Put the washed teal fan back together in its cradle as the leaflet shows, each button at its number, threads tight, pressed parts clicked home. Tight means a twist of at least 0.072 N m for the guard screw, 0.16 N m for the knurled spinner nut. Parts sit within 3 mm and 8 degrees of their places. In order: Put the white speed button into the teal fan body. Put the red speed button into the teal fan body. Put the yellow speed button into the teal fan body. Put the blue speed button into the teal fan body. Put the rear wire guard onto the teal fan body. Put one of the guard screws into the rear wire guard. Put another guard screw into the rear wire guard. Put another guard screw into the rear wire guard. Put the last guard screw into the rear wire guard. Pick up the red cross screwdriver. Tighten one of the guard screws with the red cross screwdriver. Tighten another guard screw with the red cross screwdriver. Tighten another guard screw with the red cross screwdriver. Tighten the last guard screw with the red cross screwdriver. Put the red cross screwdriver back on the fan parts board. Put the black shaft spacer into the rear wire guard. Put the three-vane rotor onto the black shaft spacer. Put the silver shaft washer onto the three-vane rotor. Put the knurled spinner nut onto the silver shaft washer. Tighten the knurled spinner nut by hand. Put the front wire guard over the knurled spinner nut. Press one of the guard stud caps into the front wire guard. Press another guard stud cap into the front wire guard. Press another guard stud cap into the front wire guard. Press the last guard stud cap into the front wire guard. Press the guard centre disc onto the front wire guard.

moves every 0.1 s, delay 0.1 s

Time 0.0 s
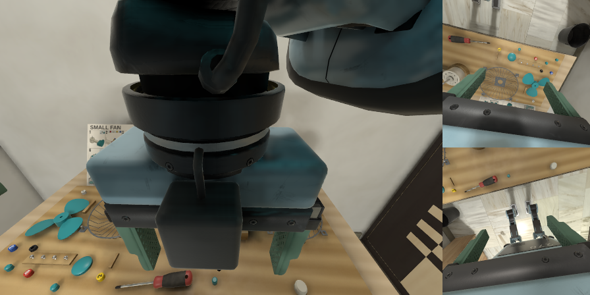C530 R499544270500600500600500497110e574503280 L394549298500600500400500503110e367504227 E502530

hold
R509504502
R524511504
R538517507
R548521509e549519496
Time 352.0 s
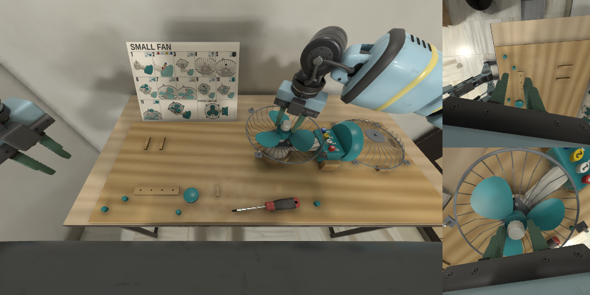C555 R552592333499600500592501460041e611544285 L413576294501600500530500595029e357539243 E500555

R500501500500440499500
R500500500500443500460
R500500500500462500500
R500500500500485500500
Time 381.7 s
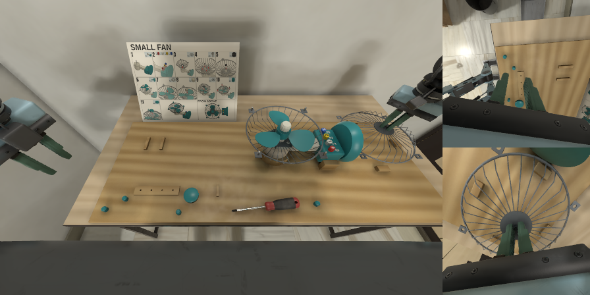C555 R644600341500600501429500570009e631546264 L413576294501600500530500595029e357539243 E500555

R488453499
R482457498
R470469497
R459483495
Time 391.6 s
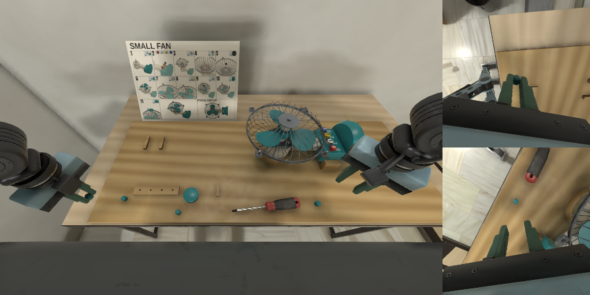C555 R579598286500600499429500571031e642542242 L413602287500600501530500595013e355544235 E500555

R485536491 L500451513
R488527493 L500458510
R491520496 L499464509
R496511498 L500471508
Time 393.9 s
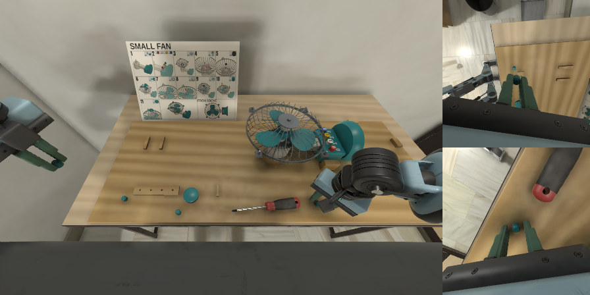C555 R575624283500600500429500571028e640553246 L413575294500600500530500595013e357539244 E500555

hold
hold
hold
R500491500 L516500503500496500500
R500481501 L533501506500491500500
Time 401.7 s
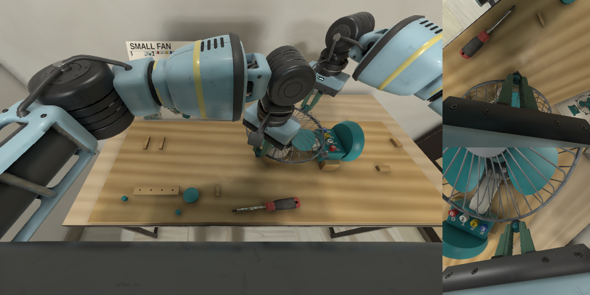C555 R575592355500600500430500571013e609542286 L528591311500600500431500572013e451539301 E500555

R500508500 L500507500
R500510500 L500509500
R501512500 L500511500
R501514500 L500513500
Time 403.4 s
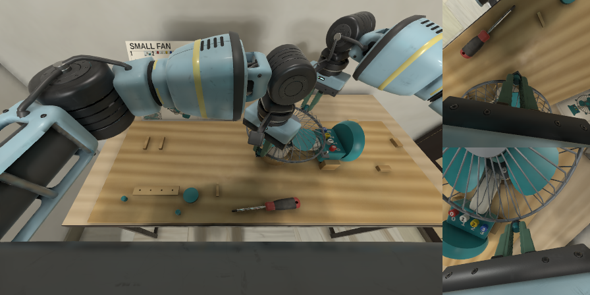C555 R575592355500600500430500571013e609542286 L528590310500600500431500572013e451539301 E500555

R500500500 L500500500
hold
hold
R500499499 L500499499
R500500500 L500500500
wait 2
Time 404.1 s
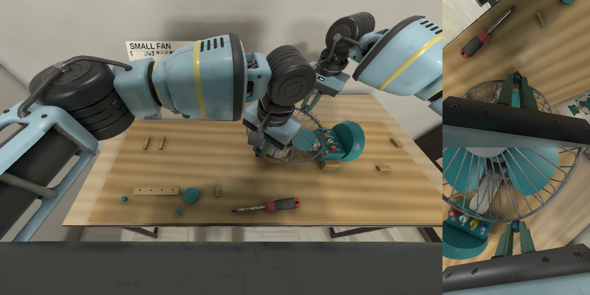C555 R575592355500600500430500571013e609542286 L528591311500600500431500572013e451539301 E500555

hold
hold
R501499499500500500514 L500499499500500500514
hold
L500499500
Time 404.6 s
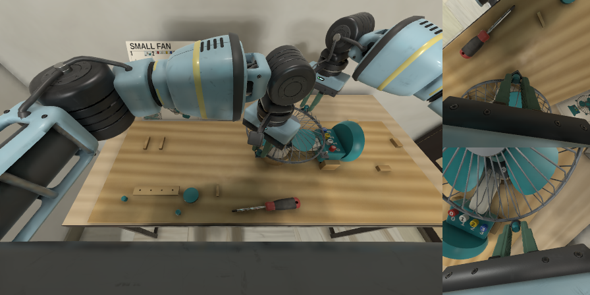C555 R575592355500600500430500572026e609543286 L528591311500600500431501572026e451539301 E500555

R499501500
hold
hold
hold
R500500500 L500490499
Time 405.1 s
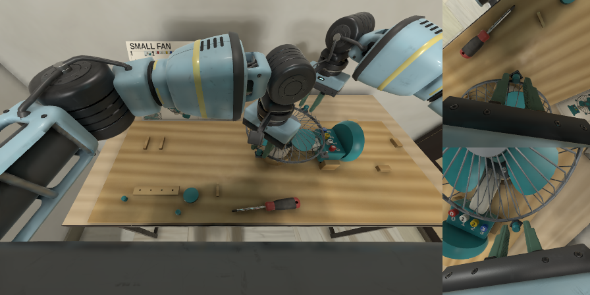C555 R575592355500600500430500571027e609542286 L528591311500600500431501572027e451539301 E500555

R500498500 L498479499
R500489500 L486471498
R498478499500500500504 L471470496
R489469492 L455480494
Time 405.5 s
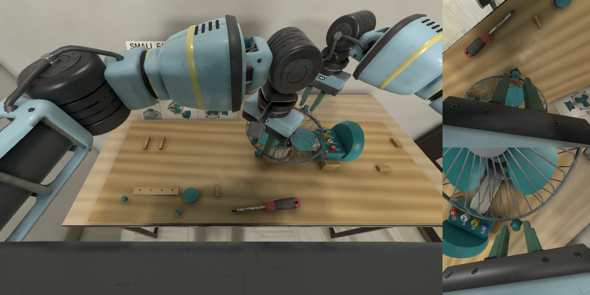C555 R575591355500600500430500571027e609542286 L527585310500600500431501572027e449536301 E500555

R477466483 L443492492e445496500
R465475474 L438498491e440500496
R455486467 L438498491e439501491
R451494463 L438499491e439502486
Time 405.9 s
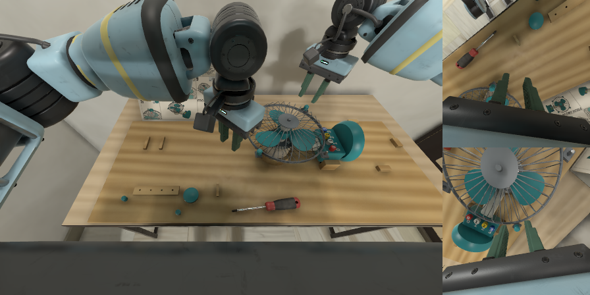C555 R566578348500600500430500572031e609537286 L503577307501600500431500572027e427533301 E500555

R450497463 L438499491
R449500463 L437499491
R449504462 L437500491
R449508463 L438499491
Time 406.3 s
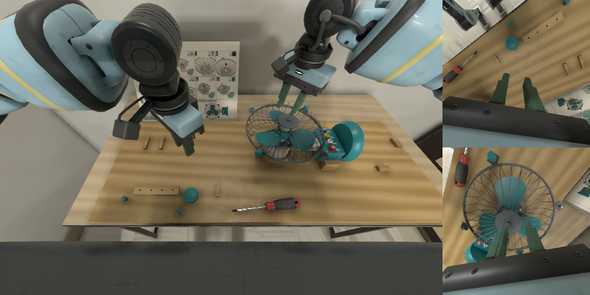C555 R545576333500600500430500572031e605537288 L477577304501600500430501572027e401535294 E500555

R450512464 L439499491e448501461
R453518465 L439499492
R454523465 L439499491
R454526466 L439498491
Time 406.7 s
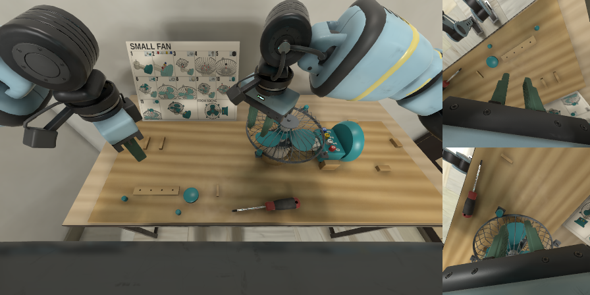C555 R523581318500600500430500572031e595539294 L450576301501600500431501572027e377536277 E500555

R455527467e464511510 L439498492
R455527467 L440499492
R455527467500500500500 L441498491
R455527467 L447498492
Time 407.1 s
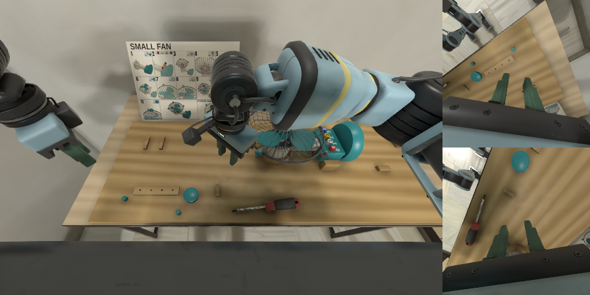C555 R503593304500600500430500572031e580545298 L423576297501600500431501572027e361538254 E500555

R455527467 L453499494
R456527468 L463499495
R457526469 L472499496
R462523472500500500500 L485500498
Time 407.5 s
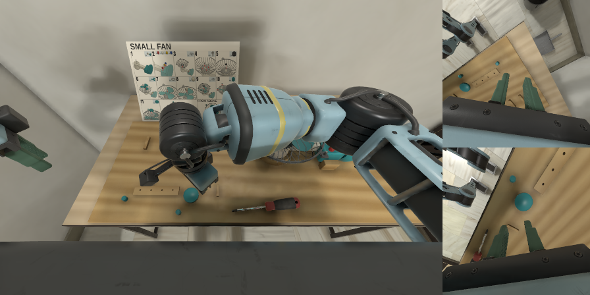C555 R486603291500600500430500572031e560552299 L405575295501600500430501572027e355538237 E500555

R468519475
R474516480
R481512486
R489506493 L500500500
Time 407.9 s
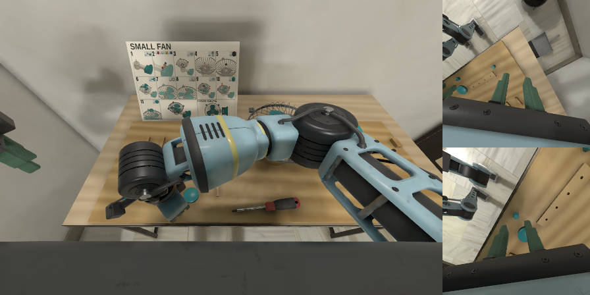C555 R470612280501600500430500572031e544557296 L399575294500600500431500572027e355538234 E500555

hold
R500500500
hold
R501501500
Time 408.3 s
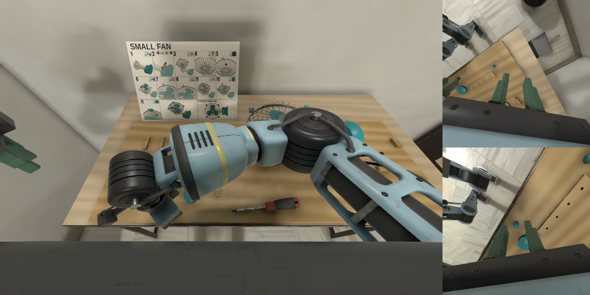C555 R466615277500600500430500572031e541558295 L399575294500600500431500572027e355538234 E500555

R504506502
R507512505
R507517506
R506519504
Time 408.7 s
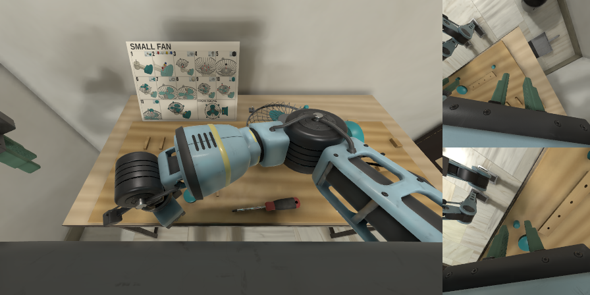C555 R468617278500600500430500571031e543559295 L399575294500600500430500572027e355538234 E500555

R504517502
R501513501
R500507500
hold
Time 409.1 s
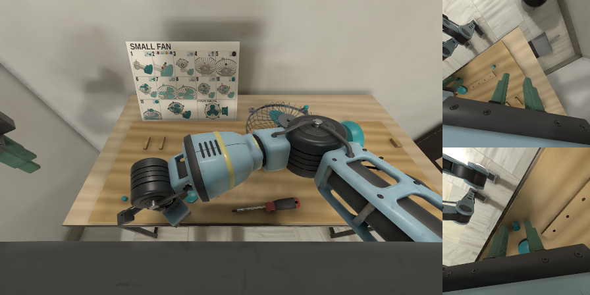C555 R470624279500600500430500572031e544563295 L399575294500600500430500572027e355538234 E500555

hold
hold
R500502501
R500505501
R500506500
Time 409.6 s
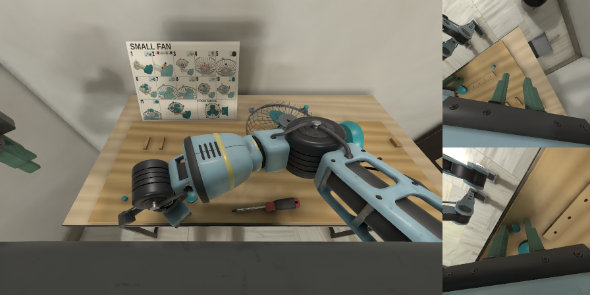C555 R469625279500600500430500571031e544563295 L399575294500600500430500572027e355538234 E500555

R500506500
R500500500
hold
hold
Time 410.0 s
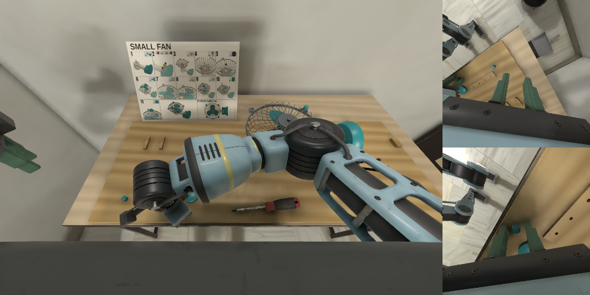C555 R470626279500600500430500571031e544564295 L399575294500600500430500572027e355538234 E500555

hold
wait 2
R499497499
R499495499499500500469
R499496499
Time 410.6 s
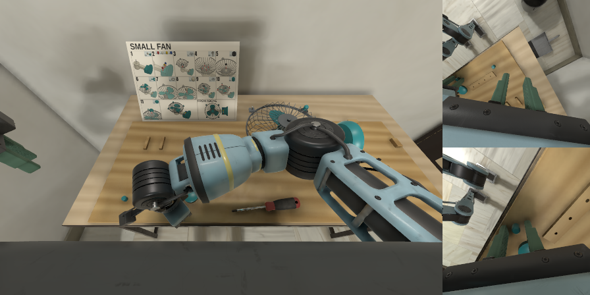C555 R469625279500600500430500571031e544564294 L399575294500600500430500572027e355538234 E500555

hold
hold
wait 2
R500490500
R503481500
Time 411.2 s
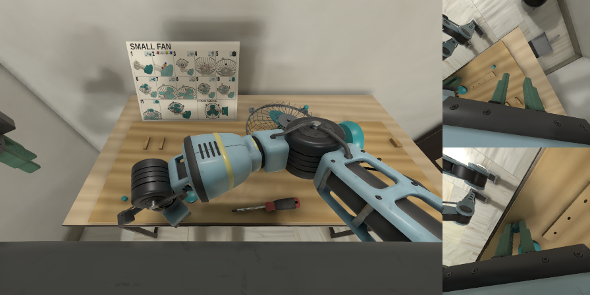C555 R469625279500600499430501571013e544564295 L399575294500600500430500572027e355538234 E500555

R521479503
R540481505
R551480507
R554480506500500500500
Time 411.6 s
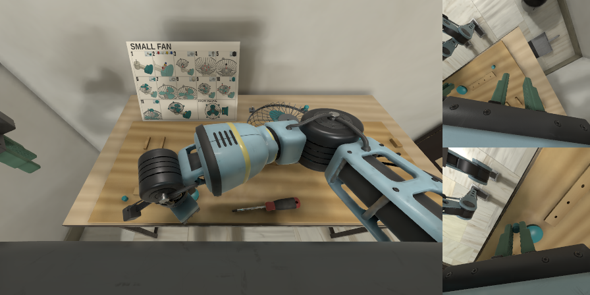C555 R478617280500600500430500572014e553560297 L399575294500600500430500572027e355538234 E500555

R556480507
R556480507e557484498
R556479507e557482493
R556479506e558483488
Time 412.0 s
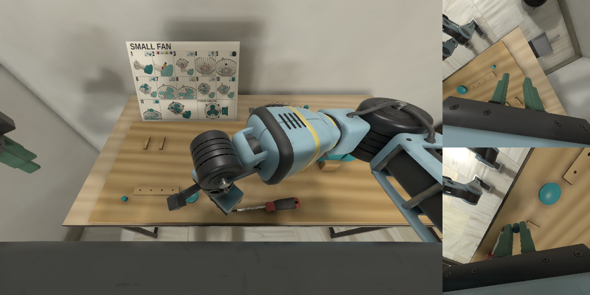C555 R501608282499600500430499572014e577554298 L399575294500600500431500572027e355538234 E500555

R556479506
R556480507
R556479507
R556480507
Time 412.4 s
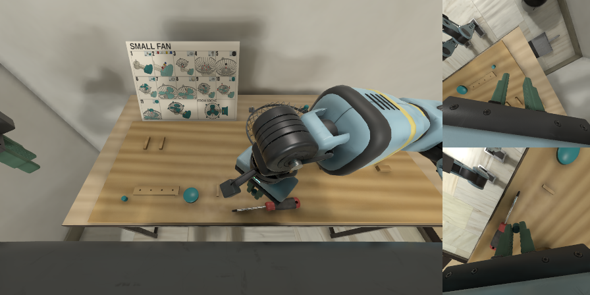C555 R525598285499600500430500572013e602547290 L399575294500600500430500572027e355538234 E500555

R556480507e553484460
R555480507
R555479507
R555479507
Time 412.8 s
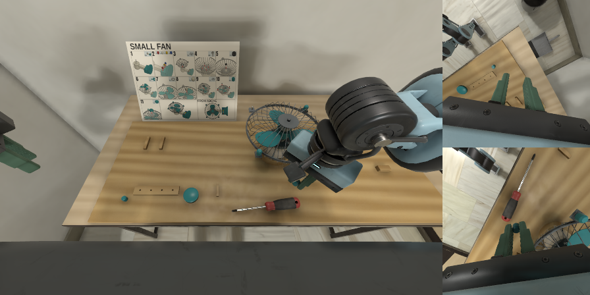C555 R549590287499600500430500572013e625542273 L399575294500600500430500572027e355538234 E500555

R555480507
R553481506
R547482505
R540485505
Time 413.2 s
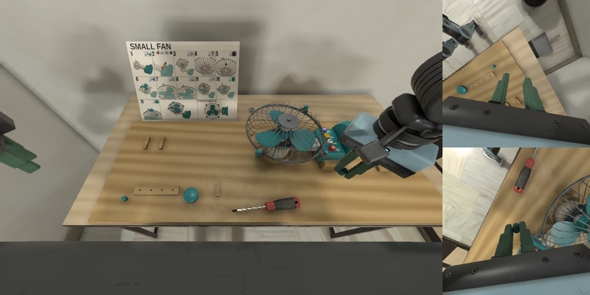C555 R573581290499600499430500572013e639539252 L399575294500600500430500572027e355538234 E500555

R533488505
R525490503
R514494502
hold
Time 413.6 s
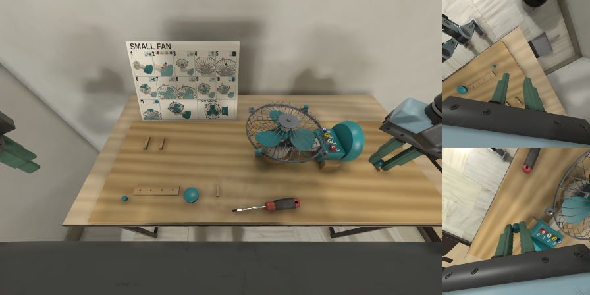C555 R586576291500600499430500572013e643538241 L399575294500600500430500572027e355538234 E500555

hold
hold
hold
B501496500
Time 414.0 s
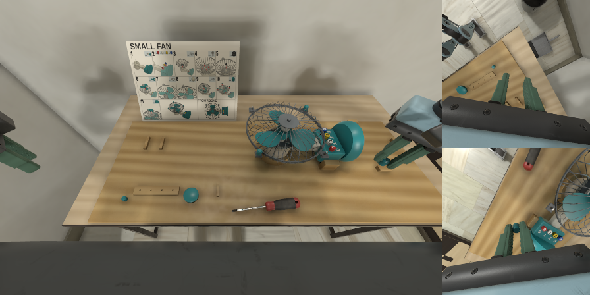C555 R589575291500600499430501572013e643538240 L399575294500600500430500572027e355538234 E500555

B502488500
R501501500 B503479500
B504473500
B504470500
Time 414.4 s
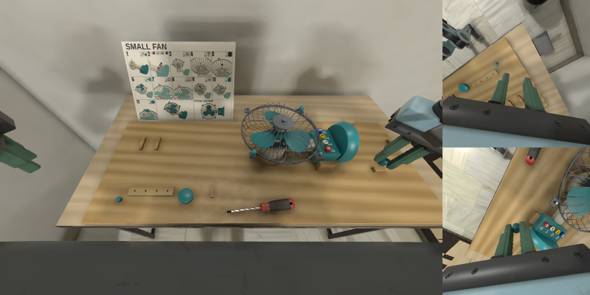C555 R589575291500600499430501572013e642538240 L399575294500600500431501572027e354538234 E500555

B505470500
R500500500 B504473500
B504477500
B502484500
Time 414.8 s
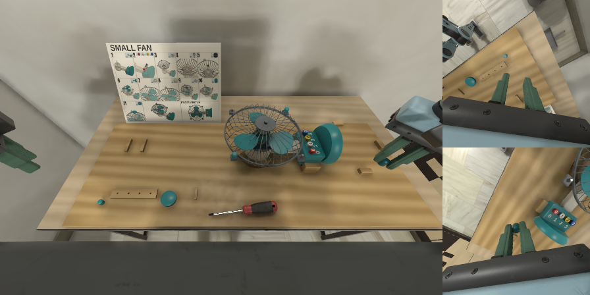C555 R589575291500600499430501572013e641538240 L399575294500600499430500572027e353538233 E500555

B501493500
hold
hold
hold
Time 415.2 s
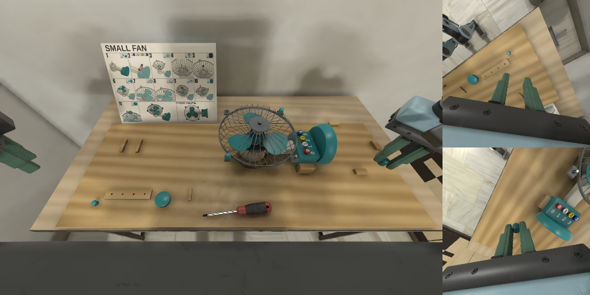C555 R589575291500600499430501572013e643538240 L399575294500600500430500572027e355538234 E500555

hold
hold
hold
hold
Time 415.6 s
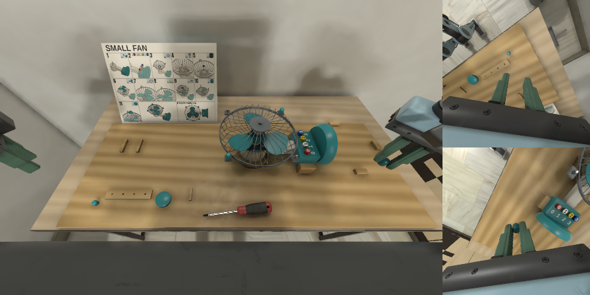C555 R589575291500600499430501572013e643538240 L399575294500600500430500572027e355538234 E500555

R492502503500488500500 L503513498500507500504
R482505506500476500500 L506527495500516500500
R474507510500465500500 L507539493500523500500
R469508511501459500500 L508545492500527500500
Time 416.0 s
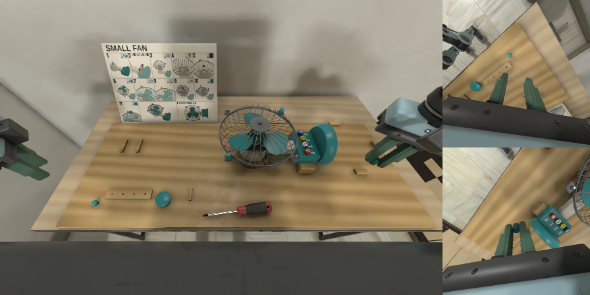C555 R585576293500600499419501559013e642538244 L400581293500600499439500579031e354539233 E500555

R467509512501455500500 L509548491500528499500
R467509512500455500500e481502534 L509546491501527499500
R467509512500456500500e482501531 L508540492501524500500
R468508511501457500500 L507534494501520500500
